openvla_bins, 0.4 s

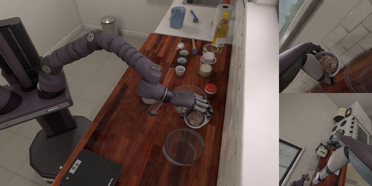R -555 10 641, 100 0 1, 1 84 -54, 114, tips 15 -24 137, 21 109 141, 4 109 141, -13 110 136, -28 111 118. L 241 103 821, 60 60 53, -74 18 65, 86, tips 16 5 140, 21 -96 141, 4 -97 141, -12 -94 136, -28 -95 120. Camera 837, -5 -68 -73

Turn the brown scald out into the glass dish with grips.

128 128 128 128 128 128 255 128 128 128 128 128 128 128 128 128 128 128 128 128 128 128 137 136 122 153 154 133 159 128 128 128 128 128 128 128 128 128 128 128 128 128 128 128
